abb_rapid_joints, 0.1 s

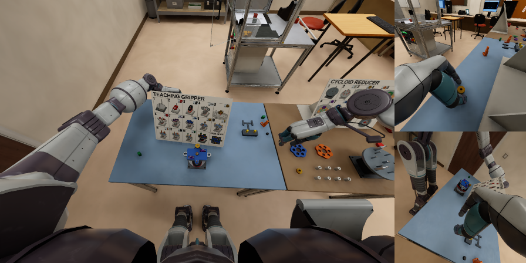R joints 103 97 -116 124 115 -59 -76, 343 -400 220, -1 0 -100, 0 100 0, 16, tips 21 33 153, 23 83 155, 8 54 93. L joints 57 28 -59 53 105 -62 -36, 732 126 20, -41 -35 -84, -67 74 1, 20, tips 22 -30 153, 23 -87 155, 8 -54 93. Torso joints 565. Base. Head 0 60. Camera 99 0 748, 50 0 -87, 0 -100 0
T_ROB_R: MoveAbsJ [102.5,96.9,-116.0,124.2,114.8,-59.4,-76.2], vmax, fine, tool0;
T_ROB_R: g_MoveTo 15.6;
T_ROB_R: Set_thumb [21.5,32.7,153.3];
T_ROB_R: Set_index [23.0,83.2,155.0];
T_ROB_R: Set_middle [8.4,54.1,92.9];
T_ROB_L: MoveAbsJ [56.8,28.4,-59.1,53.0,105.4,-61.9,-36.5], vmax, fine, tool0;
T_ROB_L: g_MoveTo 20.5;
T_ROB_L: Set_thumb [21.9,-29.5,153.2];
T_ROB_L: Set_index [22.7,-86.5,154.6];
T_ROB_L: Set_middle [8.5,-54.3,93.1];
Set_torso [564.9];
Set_base [0.0,0.0,0.0];
Set_head [0.0,60.2];

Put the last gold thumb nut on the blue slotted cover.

T_ROB_R: MoveAbsJ [102.5,96.8,-116.0,124.2,114.8,-59.4,-76.2], vmax, fine, tool0;
T_ROB_R: g_MoveTo 14.9;
T_ROB_R: Set_thumb [22.6,33.2,153.3];
T_ROB_R: Set_index [22.4,82.2,155.0];
T_ROB_R: Set_middle [8.8,54.0,93.0];
T_ROB_L: MoveAbsJ [56.8,28.1,-59.1,52.4,105.4,-62.1,-37.0], vmax, fine, tool0;
T_ROB_L: g_MoveTo 20.1;
T_ROB_L: Set_thumb [21.7,-29.9,153.3];
T_ROB_L: Set_index [22.6,-86.7,154.6];
T_ROB_L: Set_middle [8.7,-53.6,92.5];
Set_base [-0.1,-0.1,0.0];
